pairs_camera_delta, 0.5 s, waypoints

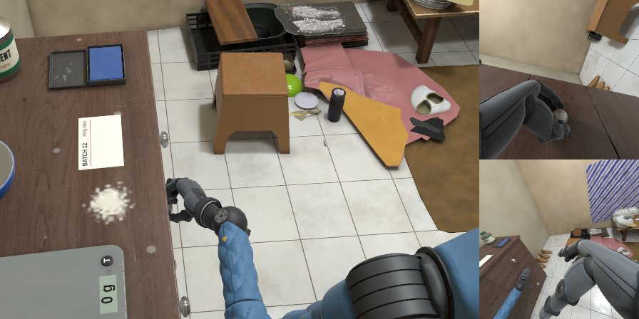R 460 -137 1044, -77 57 28, -19 -63 75, 96, tips 17 -13 122, 29 106 123, 6 107 125, -18 107 121. L -162 109 1465, -71 36 60, 15 92 -37, 30, tips 17 -23 124, 26 -70 125, 6 -69 124, -13 -40 67. Camera 1248, 4 -67 -74

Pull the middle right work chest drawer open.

R: position x=-1 y=+0 z=+0 | L: position x=+25 y=-2 z=+3 rotation rx=-0.1 ry=+0.0 rz=+0.0 grip=-19 thumb thumb_x=+2 thumb_y=-23 thumb_z=-6 index index_x=-1 index_y=+14 index_z=-4 middle middle_x=+0 middle_y=+11 middle_z=-4 ring ring_x=+0 ring_y=+0 ring_z=-3
